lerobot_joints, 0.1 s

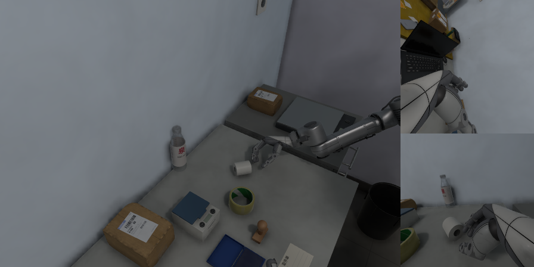R joints -40 50 2 110 -13 -13 119, 392 -555 38, 60 39 -70, 63 -77 12, 23, tips 15 31 134, 25 71 136, 6 70 136, -11 69 131. L joints 39 30 -11 109 -129 57 -71, 665 24 404, 25 -97 2, -89 -22 40, 104, tips 9 10 133, 25 -112 135, 7 -113 135, -11 -113 131. Torso joints 689. Camera 752 195 877, -12 -75 -65, -99 16 -1
{"right_j1.pos": -40.0, "right_j2.pos": 49.6, "right_j3.pos": 2.3, "right_j4.pos": 110.0, "right_j5.pos": -12.8, "right_j6.pos": -12.7, "right_j7.pos": 118.6, "right_grip.pos": 22, "right_thumb_x.pos": 15.3, "right_thumb_y.pos": 30.9, "right_thumb_z.pos": 134.4, "right_index_x.pos": 24.6, "right_index_y.pos": 70.9, "right_index_z.pos": 135.6, "right_middle_x.pos": 6.2, "right_middle_y.pos": 69.7, "right_middle_z.pos": 135.6, "right_ring_x.pos": -11.0, "right_ring_y.pos": 68.9, "right_ring_z.pos": 131.2, "left_j1.pos": 39.1, "left_j2.pos": 29.9, "left_j3.pos": -10.9, "left_j4.pos": 108.6, "left_j5.pos": -128.8, "left_j6.pos": 56.5, "left_j7.pos": -70.7, "left_grip.pos": 100, "left_thumb_x.pos": 8.8, "left_thumb_y.pos": 9.9, "left_thumb_z.pos": 133.1, "left_index_x.pos": 24.9, "left_index_y.pos": -112.5, "left_index_z.pos": 134.8, "left_middle_x.pos": 6.5, "left_middle_y.pos": -112.5, "left_middle_z.pos": 135.3, "left_ring_x.pos": -11.4, "left_ring_y.pos": -113.2, "left_ring_z.pos": 131.3, "t1.pos": 689.3}

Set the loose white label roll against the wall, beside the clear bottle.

{"right_j1.pos": -39.4, "right_j2.pos": 46.1, "right_j3.pos": 2.3, "right_j4.pos": 113.0, "right_j5.pos": -18.1, "right_j6.pos": -21.4, "right_j7.pos": 123.6, "right_grip.pos": 42, "right_thumb_x.pos": 13.3, "right_thumb_y.pos": 19.9, "right_thumb_z.pos": 134.4, "right_index_x.pos": 24.6, "right_index_y.pos": 81.9, "right_index_z.pos": 135.6, "right_middle_x.pos": 6.2, "right_middle_y.pos": 81.7, "right_middle_z.pos": 135.6, "right_ring_x.pos": -11.0, "right_ring_y.pos": 80.9, "right_ring_z.pos": 131.2, "left_j1.pos": 39.0, "left_j2.pos": 29.9, "left_j3.pos": -11.0, "left_j4.pos": 108.6, "left_j5.pos": -128.8, "left_j6.pos": 56.4, "left_j7.pos": -70.7, "left_grip.pos": 100, "left_thumb_x.pos": 8.8, "left_thumb_y.pos": 9.9, "left_thumb_z.pos": 133.1, "left_index_x.pos": 24.9, "left_index_y.pos": -112.5, "left_index_z.pos": 134.8, "left_middle_x.pos": 6.5, "left_middle_y.pos": -112.5, "left_middle_z.pos": 135.3, "left_ring_x.pos": -11.4, "left_ring_y.pos": -113.2, "left_ring_z.pos": 131.3, "t1.pos": 690.3}
